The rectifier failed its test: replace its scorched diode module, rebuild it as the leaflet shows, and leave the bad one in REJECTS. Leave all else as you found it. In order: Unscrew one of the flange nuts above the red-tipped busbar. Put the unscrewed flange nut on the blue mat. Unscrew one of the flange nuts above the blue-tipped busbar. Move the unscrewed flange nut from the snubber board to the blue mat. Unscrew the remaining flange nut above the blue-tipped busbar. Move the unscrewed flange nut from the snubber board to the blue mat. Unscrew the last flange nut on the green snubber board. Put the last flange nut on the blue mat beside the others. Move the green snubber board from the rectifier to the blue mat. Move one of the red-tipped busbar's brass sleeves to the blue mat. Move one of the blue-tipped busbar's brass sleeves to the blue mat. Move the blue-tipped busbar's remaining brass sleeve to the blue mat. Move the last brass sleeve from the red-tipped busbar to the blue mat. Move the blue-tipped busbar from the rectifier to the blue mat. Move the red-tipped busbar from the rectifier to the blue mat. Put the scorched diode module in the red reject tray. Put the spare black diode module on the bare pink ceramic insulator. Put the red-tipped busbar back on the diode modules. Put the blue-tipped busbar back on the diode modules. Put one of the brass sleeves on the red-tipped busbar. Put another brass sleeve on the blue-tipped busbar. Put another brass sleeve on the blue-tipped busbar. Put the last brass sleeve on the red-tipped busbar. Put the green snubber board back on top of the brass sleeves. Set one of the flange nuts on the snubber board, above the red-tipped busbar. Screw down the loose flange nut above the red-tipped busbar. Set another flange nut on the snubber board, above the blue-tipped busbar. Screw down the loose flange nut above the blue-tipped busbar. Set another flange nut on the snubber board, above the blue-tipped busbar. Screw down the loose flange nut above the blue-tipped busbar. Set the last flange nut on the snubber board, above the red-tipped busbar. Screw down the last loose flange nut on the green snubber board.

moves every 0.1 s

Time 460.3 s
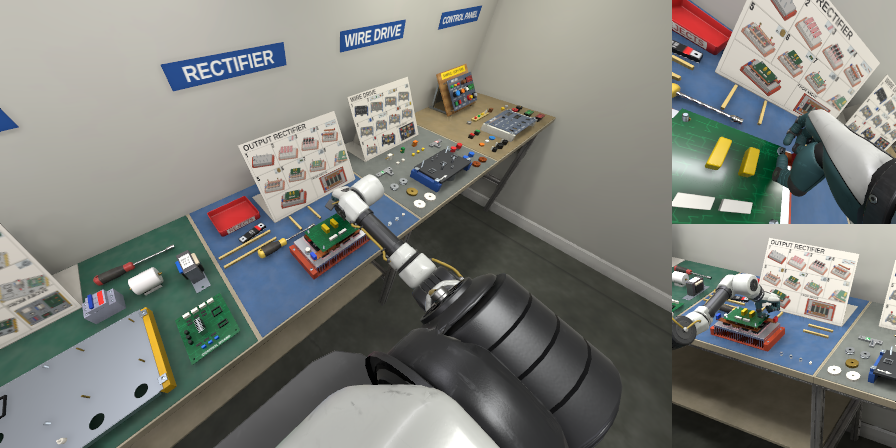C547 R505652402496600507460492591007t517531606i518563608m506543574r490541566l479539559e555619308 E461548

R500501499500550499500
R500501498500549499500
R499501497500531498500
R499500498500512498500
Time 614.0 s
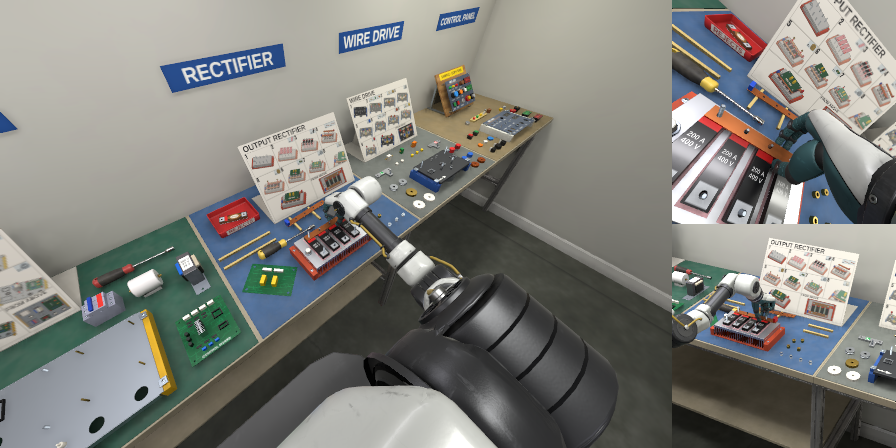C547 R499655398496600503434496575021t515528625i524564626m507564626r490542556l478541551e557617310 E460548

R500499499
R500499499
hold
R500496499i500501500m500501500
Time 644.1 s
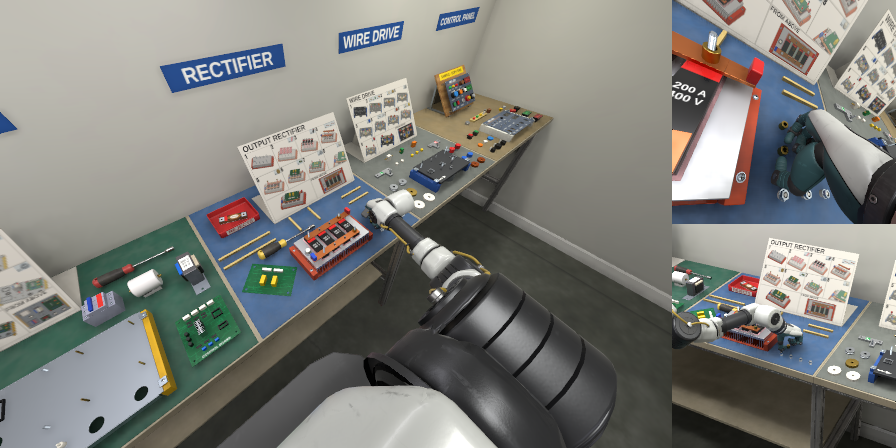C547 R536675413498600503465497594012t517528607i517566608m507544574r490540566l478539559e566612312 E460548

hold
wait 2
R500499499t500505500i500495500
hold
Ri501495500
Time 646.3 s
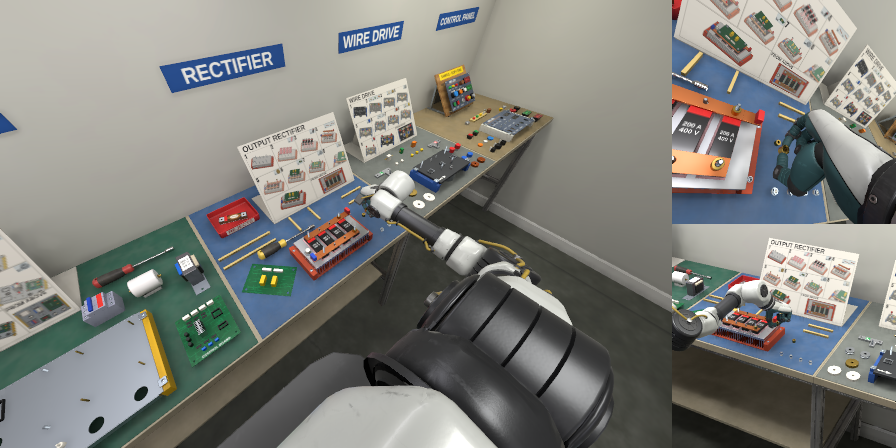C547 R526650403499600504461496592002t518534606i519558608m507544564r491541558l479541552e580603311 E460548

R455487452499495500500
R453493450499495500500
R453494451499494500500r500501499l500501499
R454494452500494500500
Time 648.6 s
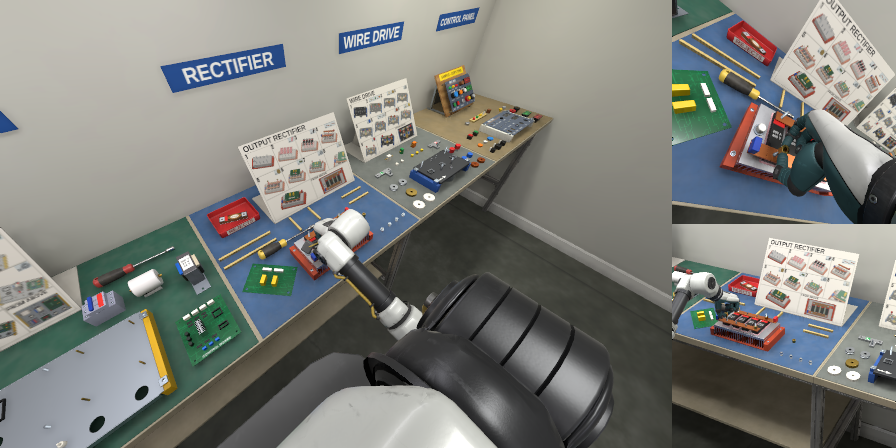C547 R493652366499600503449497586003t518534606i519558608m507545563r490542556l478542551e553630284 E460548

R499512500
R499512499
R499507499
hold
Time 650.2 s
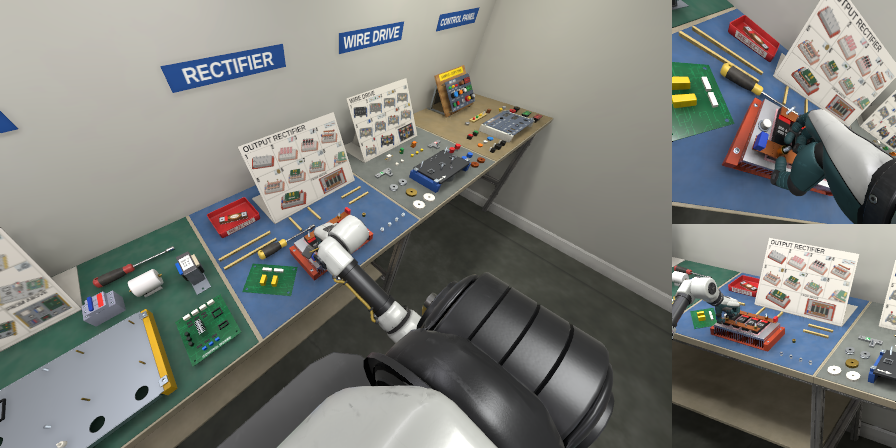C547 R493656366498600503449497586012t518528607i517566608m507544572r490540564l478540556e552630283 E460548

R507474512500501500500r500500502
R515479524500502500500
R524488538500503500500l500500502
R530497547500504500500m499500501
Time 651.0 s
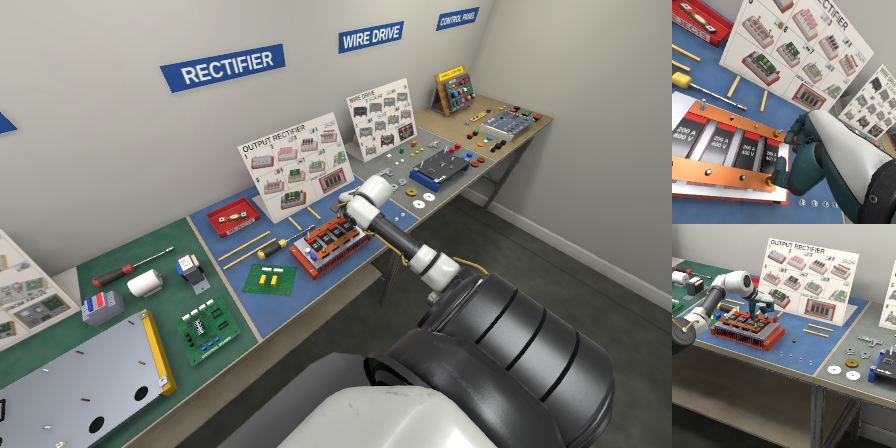C547 R512649397499600503457497590012t518528607i517566608m506544574r490540566l479539560e570612308 E460548

R533502550501504500500
R532505549501504500500
R528519542501504500500
R520534531501503500500
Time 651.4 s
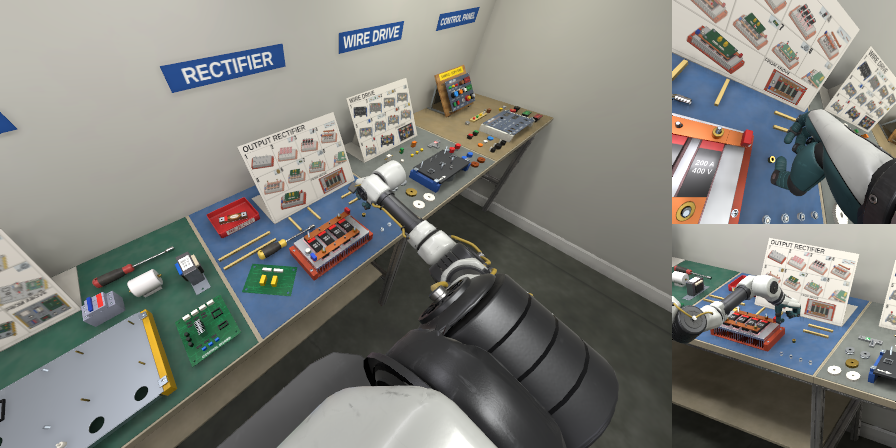C547 R526652417498600503463497593012t518528607i517566608m506544574r490540566l479539560e564608318 E460548

R510542516
R502541504
R498531498501500499500
R498520497
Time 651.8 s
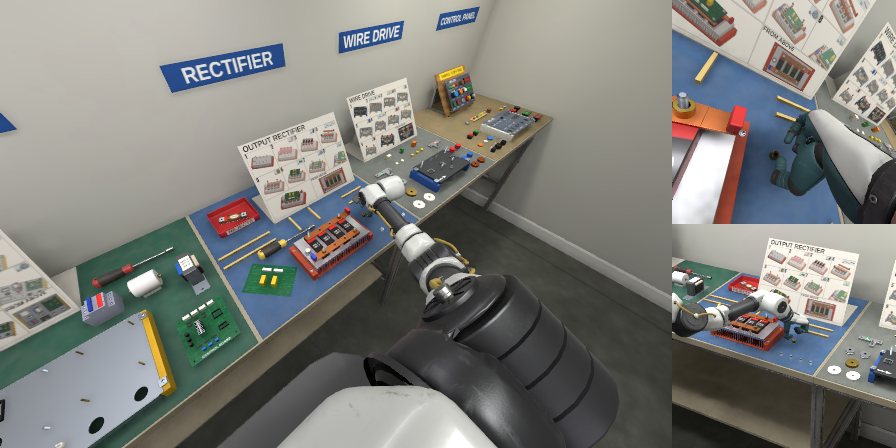C547 R529669422498600503464497593012t518528607i517566608m506544574r490540566l479539560e554610320 E460548

R499508497
hold
hold
hold
hold
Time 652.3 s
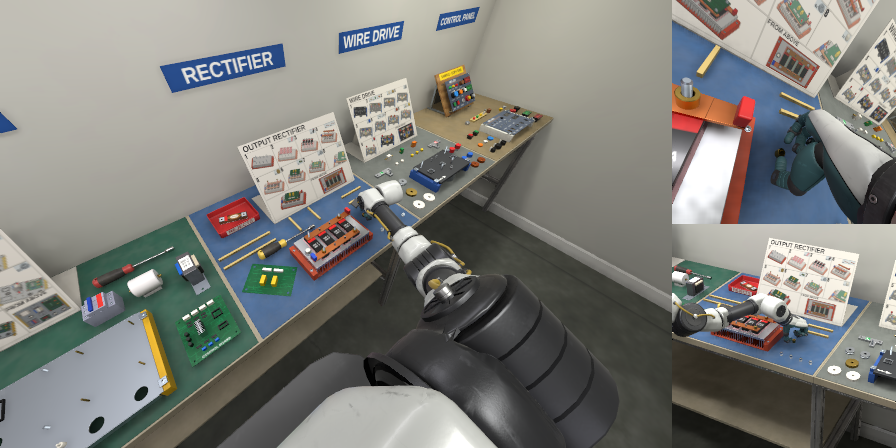C547 R528671422499600503464496593012t518528607i517566608m506544574r490540566l479539560e553611319 E460548

hold
R500498498
hold
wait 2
R501504499
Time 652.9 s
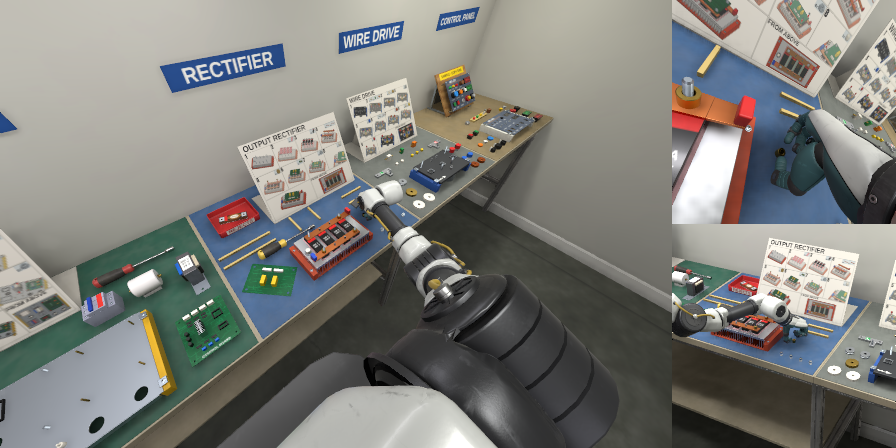C547 R529671421499600503464496593012t518528607i517566608m506544574r490540566l479539560e553611319 E460548

R501510500
R500508499
hold
hold
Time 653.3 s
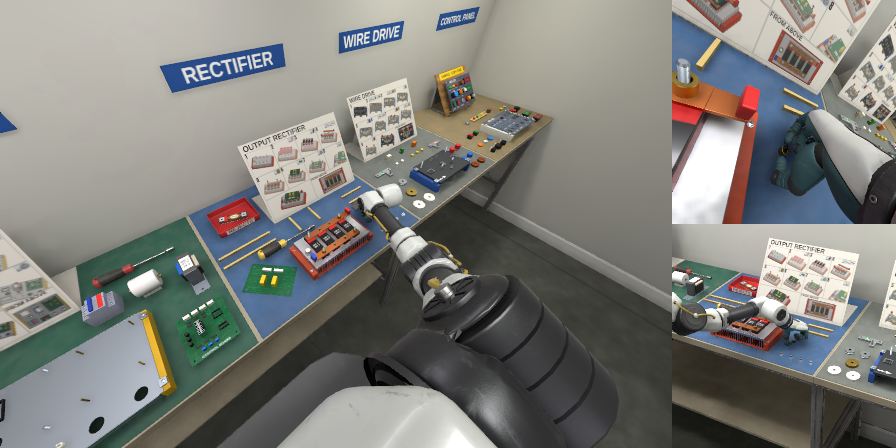C547 R529675422499600503464496593012t518528607i517566608m506544574r490540566l479539560e551611320 E460548

hold
Rt500505500i501495500
hold
Ri501494500
Ri500494500
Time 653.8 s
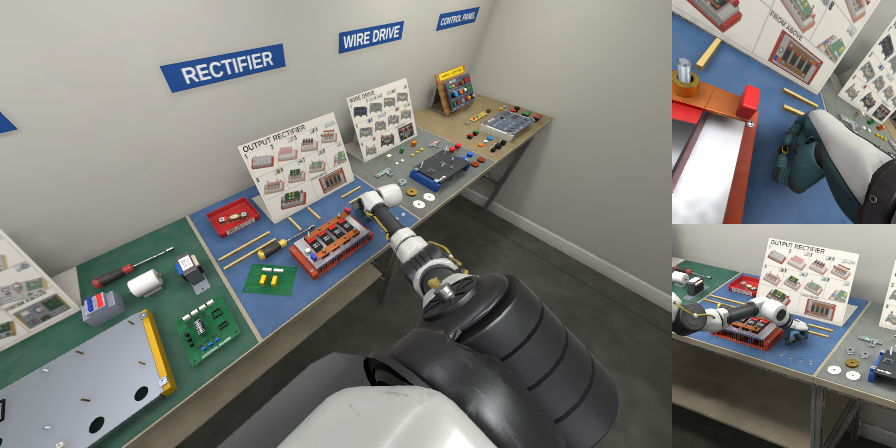C547 R529675422499600503464496593005t518532607i519561608m506544574r490540566l479539560e551611320 E460548

Rt500501500i500494500
Rt500498499i500499499
Rt500500498i500498498m500500499r500500499l500500499
Rt500504497i501496497m501500497r500500497l500500497
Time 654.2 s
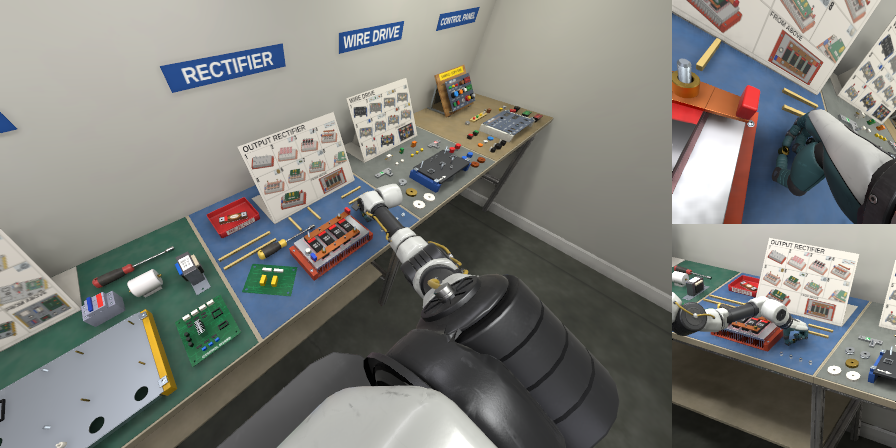C547 R529675422499600503464496593005t518531606i518558608m506544574r490540566l479539560e551611320 E460548

Rt501506497i501495497l501500497
Rm500500497r500500497
R500495499t500505498i501494497m500500497r500500497l501501497
R500491499m500500497
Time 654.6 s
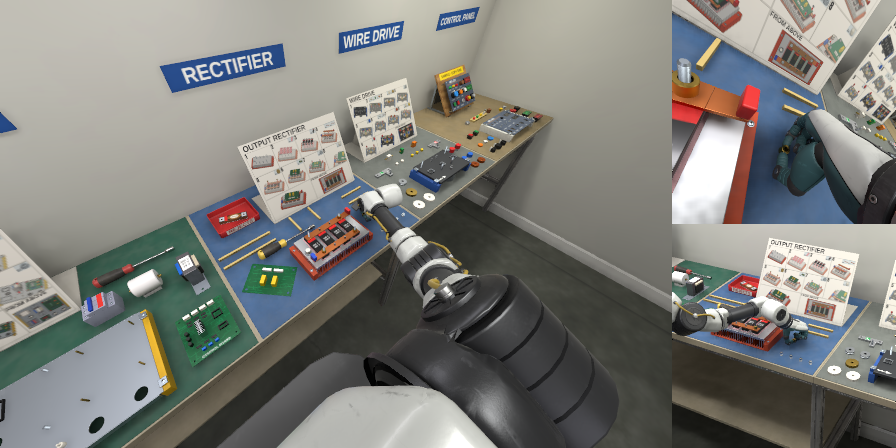C547 R529674422499600503464496593002t518534606i519558607m506544570r490540562l479539556e552611320 E460548

R499481498m500500497r500500497l500500498
R498470497i501493497m500500497r500500497l500500498
R493458494
R484450486500499500500m500500497r499501498l500501498
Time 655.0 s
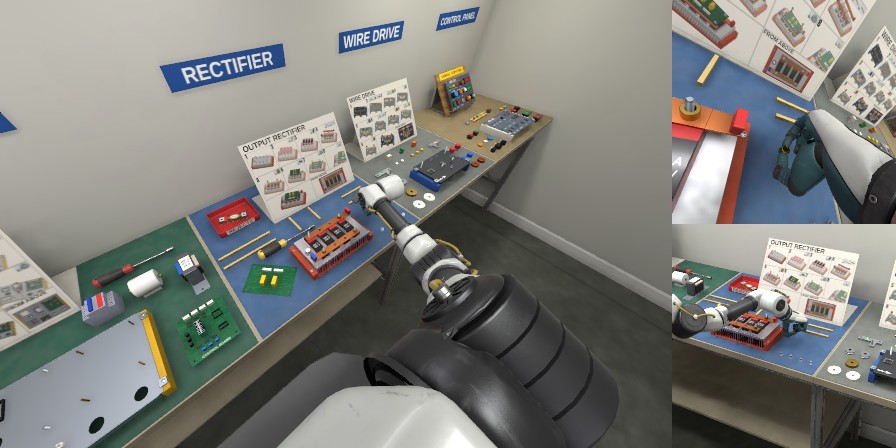C547 R528663421499600504464496593002t518534606i518558608m507544566r491540559l479540553e557610319 E460548

R472451477500497500500
R461461468499495500500
R452475461499495500500m500501498r500501499l500501499
R449487459499495500500
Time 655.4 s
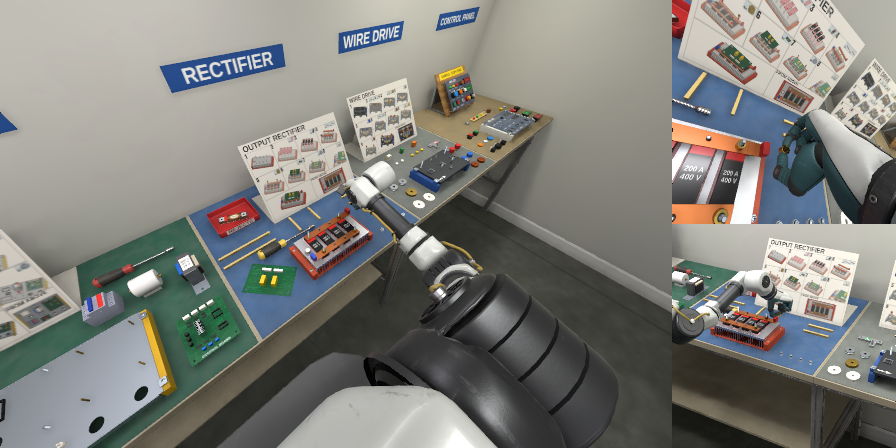C547 R513648409499600504460496591002t518534606i518558608m507544564r490541557l479541552e561612315 E460548

R447493458499495500500
R447494458499495500500r500501499l500501499
R447494458500494500500
R449494459500494500500
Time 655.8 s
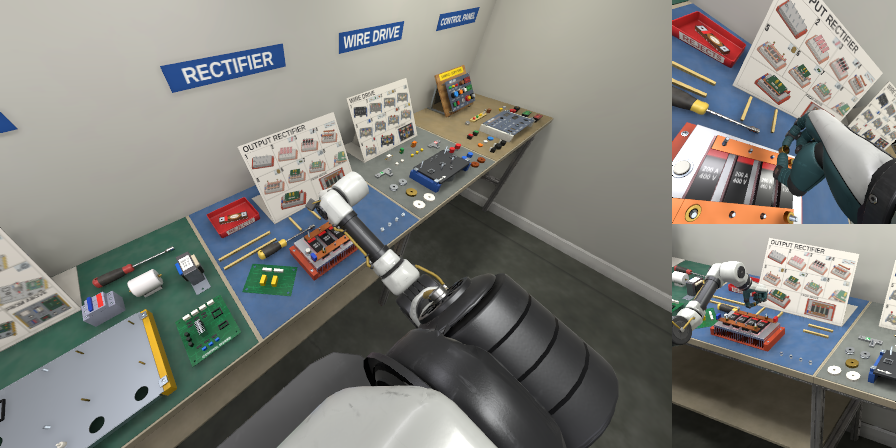C547 R492645392499600504453496588003t518534606i518558608m507545563r490542556l478542551e547623305 E460548

R457499465500496500500
R472509477499497500500
R486514488
R496511496
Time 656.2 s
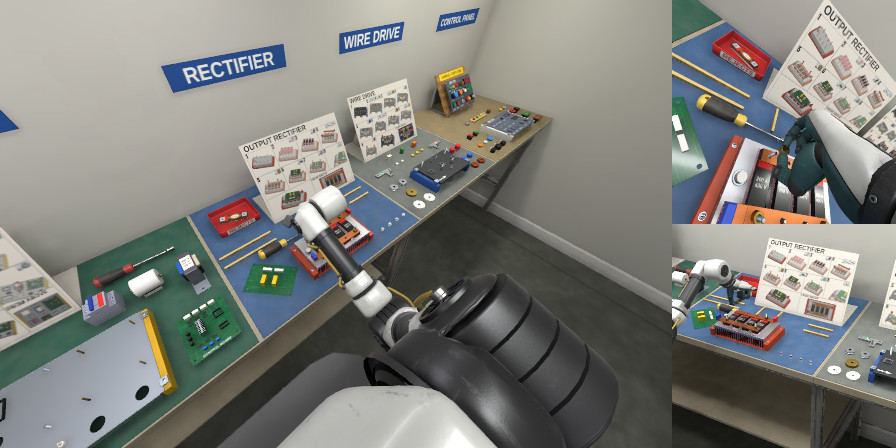C547 R480648381499600503449497586003t518534606i518558608m507545563r490542556l478542551e534628297 E460548

R499505499
R500501499
hold
hold
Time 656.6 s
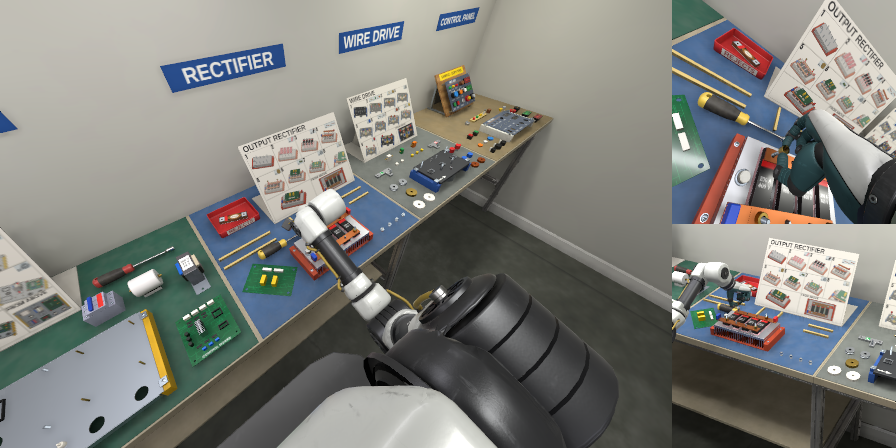C547 R479650381499600503449497586003t518534606i518558608m507545563r490542556l478542551e533629296 E460548

R500501499
R500505499
R500509499
R500510499
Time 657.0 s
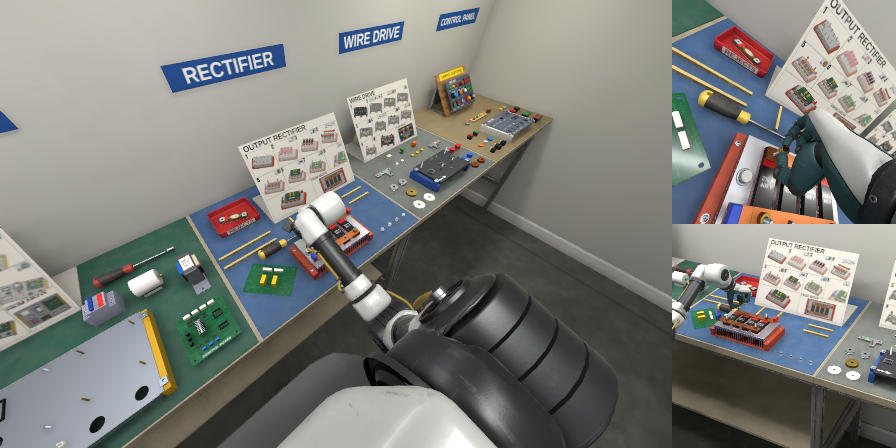C547 R480652381499600503449497586003t518534606i518558608m507545563r490542556l478542551e533629295 E460548

R500512498
R499512498
R499507499
hold
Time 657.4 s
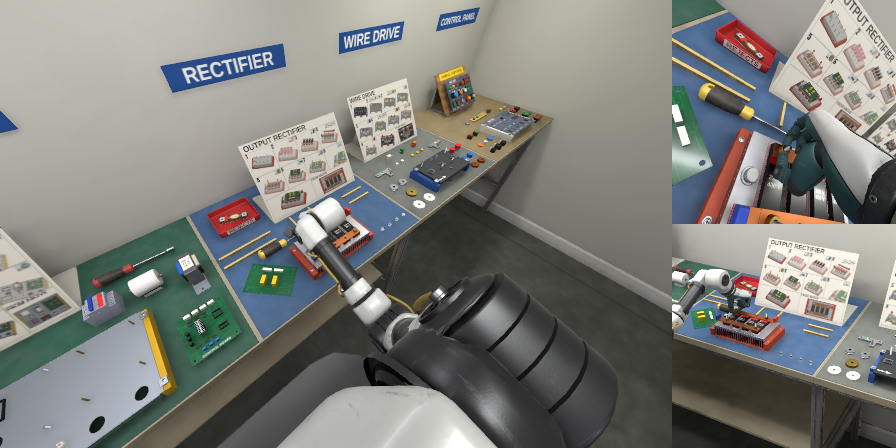C547 R480657381499600502449497586003t518534606i518558608m507545563r490542556l478542551e534629294 E460548

hold
Rt500503499i501494497r500501500
Rt500501500i500498499
Rt500499500i500501500r500499500
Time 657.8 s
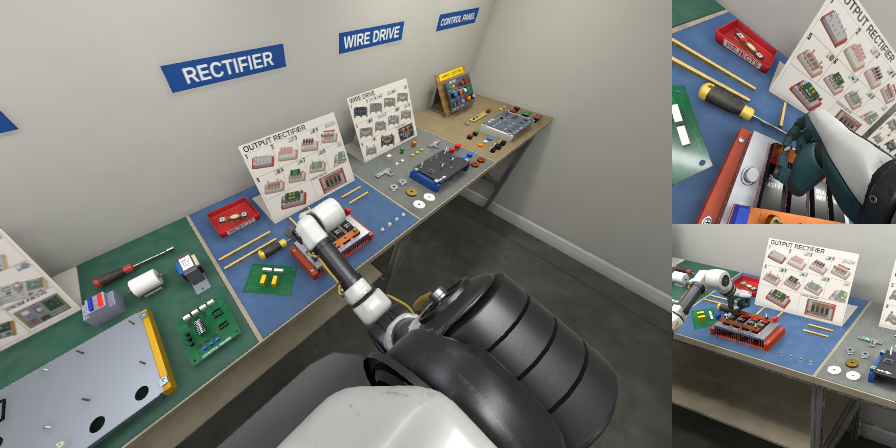C547 R480657381499600503449497586003t518534606i518558608m507545563r490543556l478542551e534629294 E460548

Rt500497500i500503500r500499500
Rt500495500i499505500
Rt500493500i499508499m500499505r500499504l500498504
Rt500497500i499505500m500499506l500499503
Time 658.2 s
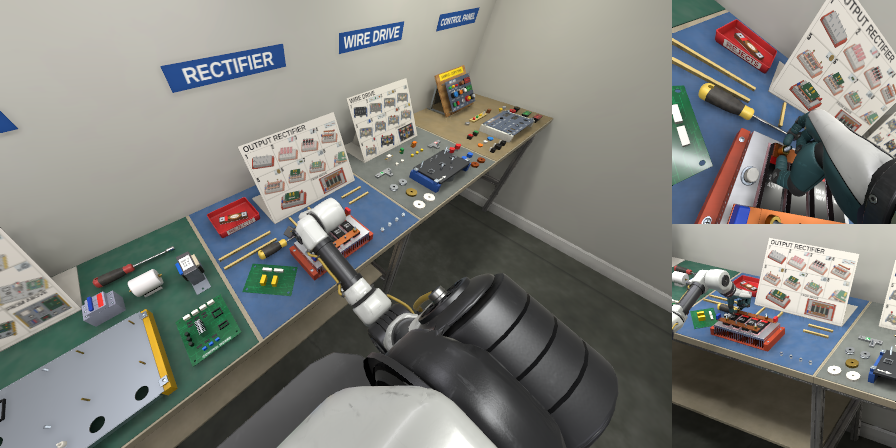C547 R480657381499600503449497586011t518528606i518564608m507545564r490541557l478541551e534629294 E460548

Ri500502500m500500506r500499507l501498506
R500497499t500502500m500500506l500500503
R500490499t500501500m500500505r500500504l500500503
R500483499l500500502
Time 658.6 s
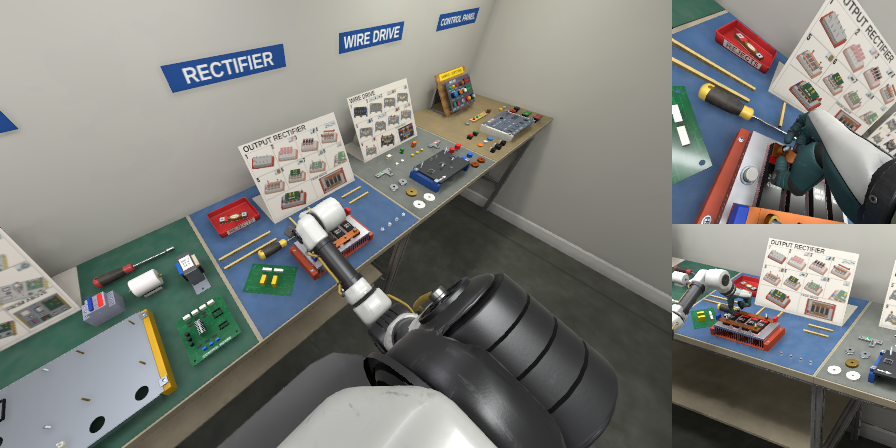C547 R480656381499600502449497586012t518528606i518566608m507544572r490540564l478540557e534629294 E460548

R499480499m500500502r500500502
R499483499l501499502
R500490499
R500495499
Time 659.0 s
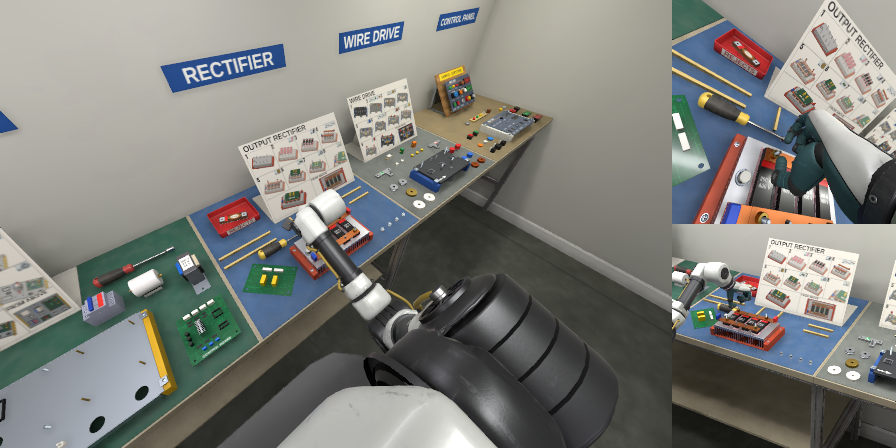C547 R480650381498600503449497586012t518528606i518566608m507544574r490540566l479539559e533629296 E460548

hold
hold
Rt500499501i500501502m500500501
Rt500494509i499509511m499501512
Rt500481517i500524517m498510532
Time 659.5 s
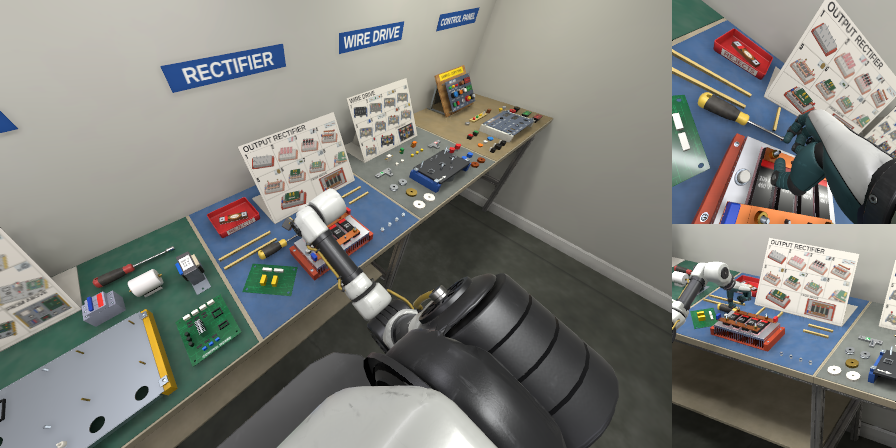C547 R480650381499600503449497586019t518524612i517572616m506544582r490540566l479539559e533629296 E460548

Rt501468516i503533513m499539546
Rt500469507i506527504m501559536
Rt498480500i506513499m502543517
Rt497491498i504505499m501524502
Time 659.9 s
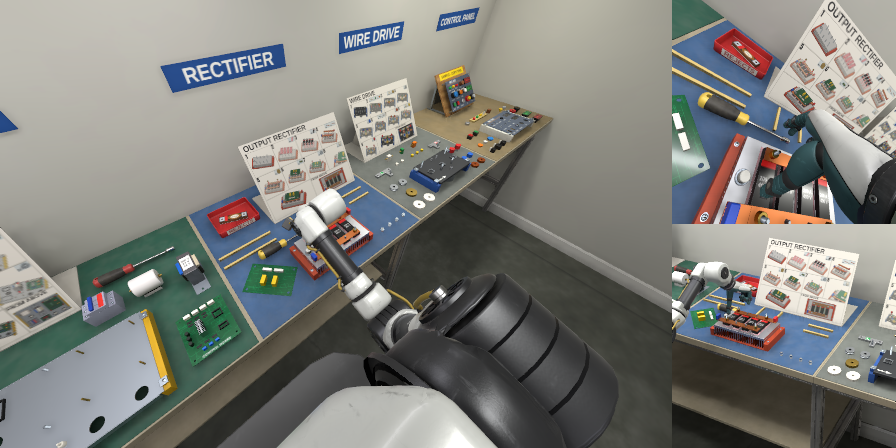C547 R480650381499600503449497586096t517490624i523604625m506598626r490540566l479539559e533629296 E460548

Rm500510499
hold
R498494497501498500500t499512501i500488501m500489500
R494487493501495500500t500511501m500488500
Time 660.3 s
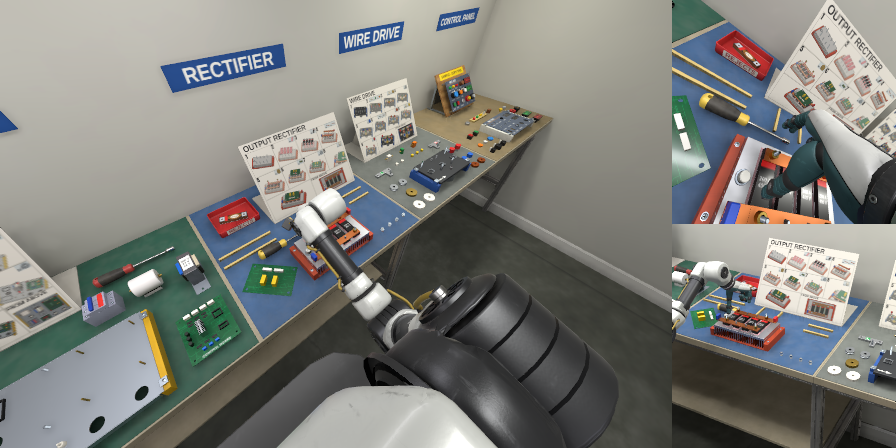C547 R479649381498600503447497585087t515495625i524597626m506598626r490540566l479539559e533629296 E460548

R487484485500489500500t500513501i500489500m500488500
R479487477500482500500t500511500i500491499m500488500
R474492472500478500500t500501500i500501500m500499500
R473494470500476500500t500506500i500499500m500497500r500500499l500500499
